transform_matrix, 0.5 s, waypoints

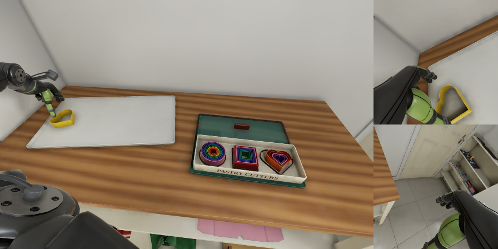R 328 -482 272, 1 0 -100, 87 -49 1, 96, tips 15 -12 123, 21 106 124, 4 106 125, -13 107 122, -28 104 102. L 313 786 84, -1 0 -100, -70 -72 0, 93, tips 15 7 124, 23 -101 126, 6 -100 125, -10 -40 66, -22 -40 60. Base. Head 30 44. Camera 90 42 522, 62 36 -69, 50 -87 0
right matrix: 0.486 0.874 0.010 0.328 0.874 -0.486 -0.001 -0.482 0.003 0.009 -1.000 0.272; gripper: 0.096; thumb: 0.015 -0.012 0.123; index: 0.021 0.106 0.124; middle: 0.004 0.106 0.125; ring: -0.013 0.107 0.122; little: -0.028 0.104 0.102
left matrix: 0.718 -0.696 -0.005 0.313 -0.696 -0.718 -0.002 0.786 -0.003 0.005 -1.000 0.084; gripper: 0.093; thumb: 0.015 0.007 0.124; index: 0.023 -0.101 0.126; middle: 0.006 -0.100 0.125; ring: -0.010 -0.040 0.066; little: -0.022 -0.040 0.060
base: 0.000 0.000 0.000
head: 0.522 0.768

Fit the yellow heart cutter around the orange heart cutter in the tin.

right matrix: 0.486 0.874 0.009 0.328 0.874 -0.486 -0.001 -0.481 0.004 0.008 -1.000 0.272
left matrix: 0.722 -0.692 -0.007 0.312 -0.692 -0.722 0.003 0.787 -0.007 0.002 -1.000 0.071; gripper: 0.092; thumb: 0.015 0.007 0.125; middle: 0.006 -0.101 0.125; little: -0.021 -0.040 0.060
head: 0.523 0.767
